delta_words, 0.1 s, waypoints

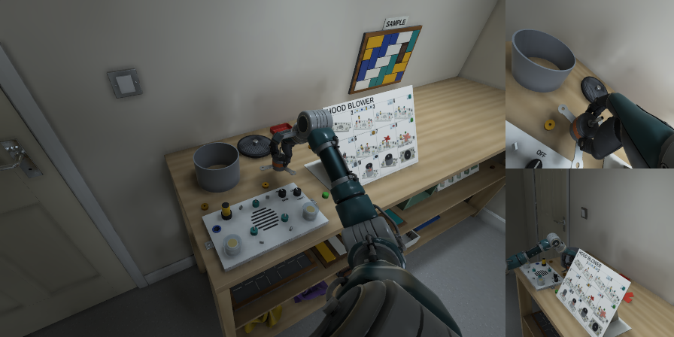R 94 511 654, -2 100 4, -49 -4 87, 41, tips 15 20 124, 24 76 125, 6 75 125, -10 42 56, -22 42 51. Base. Head -46 40. Camera 1493, 0 65 76, 100 0 0

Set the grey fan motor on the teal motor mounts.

R left 15 up 5 near 53 tipnear 1 ccw 14 close 14t504533489i498481496m500484495r500499501l501499501 B500500500
